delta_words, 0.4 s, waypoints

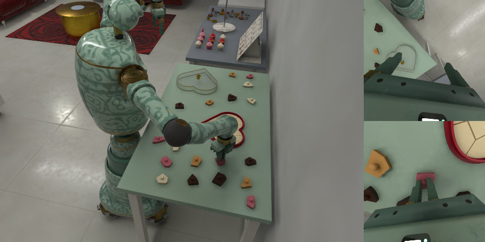R 188 944 794, -1 100 0, 80 0 60, 14. L -133 623 1491, 0 100 0, -38 0 92, 110. Base. Camera 1842, 0 67 74, 100 -1 0

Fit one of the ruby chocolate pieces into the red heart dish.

R right 3 up 16 away 6 cw 1 close 14
